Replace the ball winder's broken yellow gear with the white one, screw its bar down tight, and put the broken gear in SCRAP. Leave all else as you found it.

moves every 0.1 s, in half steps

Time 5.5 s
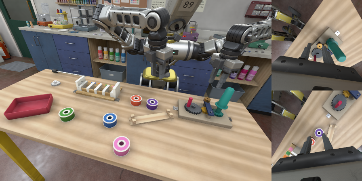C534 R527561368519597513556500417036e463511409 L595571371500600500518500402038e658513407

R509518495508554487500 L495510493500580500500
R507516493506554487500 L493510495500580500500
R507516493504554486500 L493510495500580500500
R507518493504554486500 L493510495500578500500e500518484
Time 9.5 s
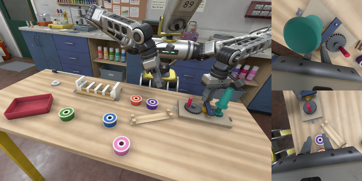C534 R530569364543590489475500403036e453512418 L590589365500600500404500472026e653519396

L498500500500390500500
L498500500500388500500
L498500500500388500500
L498500500500396500500
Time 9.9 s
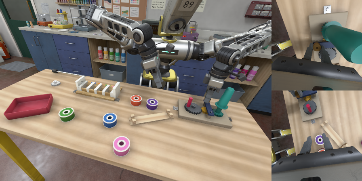C534 R530569364543590489475500403036e453512418 L589589365500600500456500410026e651515398

L500500500500436500500
L500500502500484500510
L500500502500542500509
L500500502500588500500
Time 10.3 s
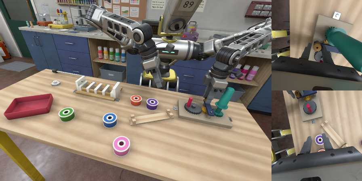C534 R530569364543590489475500403036e453512418 L589589365500600500470501405035e650514398

L502500500500608500500
L502500500500612500500
L502500500500612502500e515528494
L502500500500612500500
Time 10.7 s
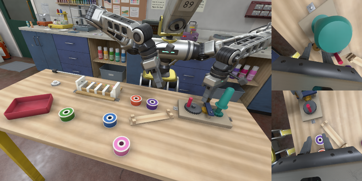C534 R530569364543590489475500403036e453512418 L589589365500600500409500458035e653519396

L502500500500610500500
L500500500500602500500
L500500500500564500500
L500500500500516500465
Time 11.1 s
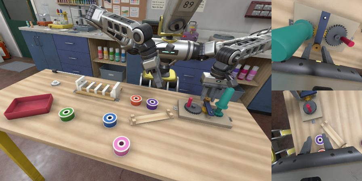C534 R530569364543590489475500403036e453512418 L590589365500600500403500525035e654522396

L500500500500458500500e500498500
L496500501500412502500
L496500499500392502500
L498500500500388500500
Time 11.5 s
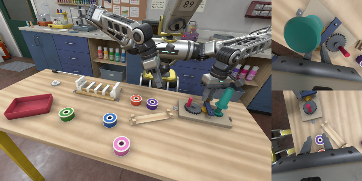C534 R530569364543590489475500403036e453512418 L590589365500600500404500473026e653519396

L498500500500388500500e493484507
L498500500500390500500
L498500500500390500500
L498500500500396500500
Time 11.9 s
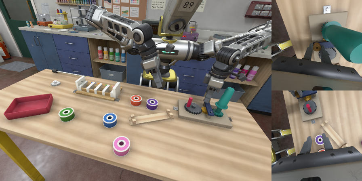C534 R530569364543590489475500403036e453512418 L589589365500600500456500410026e651515398

L500500500500434500500
L500500502500484500510
L500500502500544500500
L499500504500588500500
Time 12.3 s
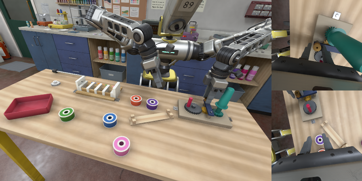C534 R530569364543590489475500403036e453512418 L589589365500600500469501405036e650514398

L502500502498608500500
L502500500498612500500
L502500500500612500500
L502500500500610500500e509528489
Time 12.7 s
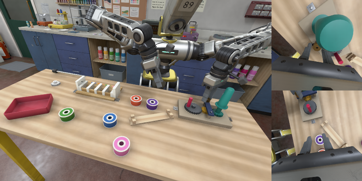C534 R530569364543590489475500403036e453512418 L590589365500600500409500458036e653518397

L500500500500610500500
L502500498500604500500
L502500500500566500500
L500500500500516500464
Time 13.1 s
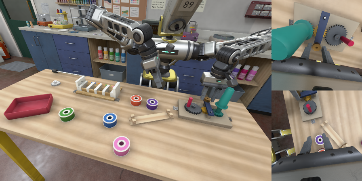C534 R530569364543590489475500403036e453512418 L590589365500600500403500525036e654522396

L498500500500456500500
L496500499500410500500
L496500499500392500500e494486503
L498500500500388500500
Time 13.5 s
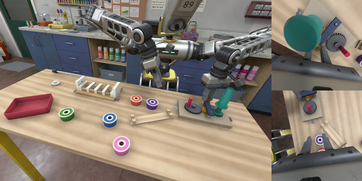C534 R530569364543590489475500403036e453512418 L590589365500600500404500473026e653520396

L498500500500388500500
L498500498500388500500
L498500500500388500500
L500500500500396500500
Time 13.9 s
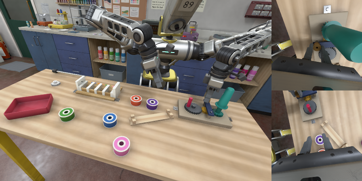C534 R530569364543590489475500403036e453512418 L589589365500600500456500410026e650515398

L500500500500436500500
L502500502500484500510
L502500502500542500500
L502500502500590500500
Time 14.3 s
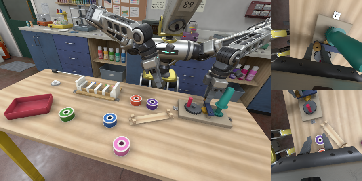C534 R530569364543590489475500403036e453512418 L589589364500600500470500405026e650514398

L502500502500610500500e513528490
L502500502500612500500
L502500502500610500500
L500500500498612500500
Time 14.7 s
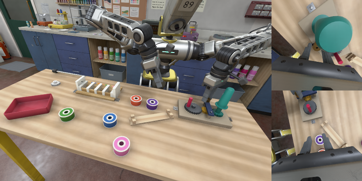C534 R530569364543590489475500403036e453512418 L589589365500600500410500457036e653519396

L500500500500612500500
L502500500500604500500e509520495
L502500500500564500500
L500500500500514500465
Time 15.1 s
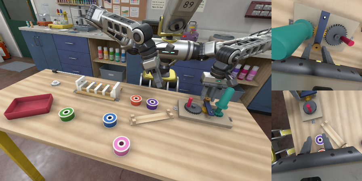C534 R530569364543590489475500403036e453512418 L590589365500600500403500525036e654522396

L498500498500456500500
L498500500500412502500
L496500499500392502500e495486505
L496500499500388500500
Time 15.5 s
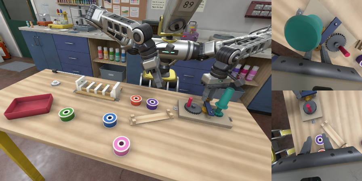C534 R530569364543590489475500403036e453512418 L590589365500600500404500473026e653520396

L498498500500388500500
L498498500500390502500
L498498500500390500500
L500498500500396500500e491484505
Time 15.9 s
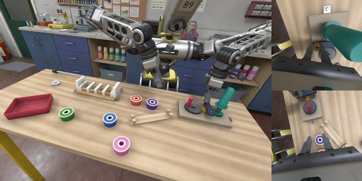C534 R530569364543590489475500403036e453512418 L589589365500600500456500410026e650515398

L500498500500434500500
L500498502500484500510
L502498502500542500500
L502500502500588500500
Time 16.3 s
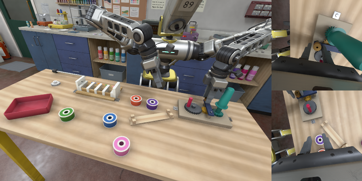C534 R530569364543590489475500403036e453512418 L589588365500600500470500405036e650514398

L502502502500608500500
L500500502500612500500
L502500500500612500500
L502500500500612500500
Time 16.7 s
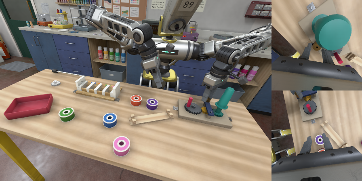C534 R530569364543590489475500403036e453512418 L589588365500600500409500457036e653519397

L502500500500612500500e511524493
L500500500500604500500
L500502500500564500500
L500500500500522500500
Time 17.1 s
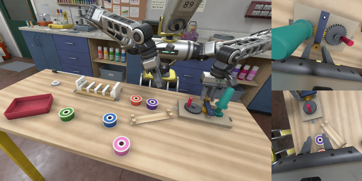C534 R530569364543590489475500403036e453512418 L590588365500600500403500525036e654522395

hold
hold
hold
L500500498500454500464
